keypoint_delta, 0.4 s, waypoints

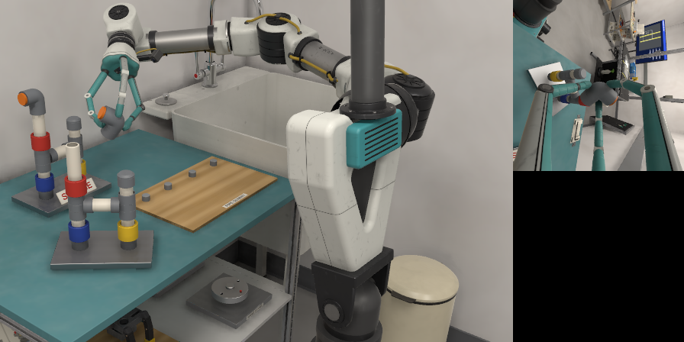R -263 488 1251, 9 48 -87, -64 -64 -42, 37, tips 0 -22 198, 20 13 199, -24 14 199. Base. Camera 759, 2 43 90, 100 -5 0

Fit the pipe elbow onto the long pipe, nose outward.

R431499443512420465507468495t500514496i479491493m524488492 B500500500
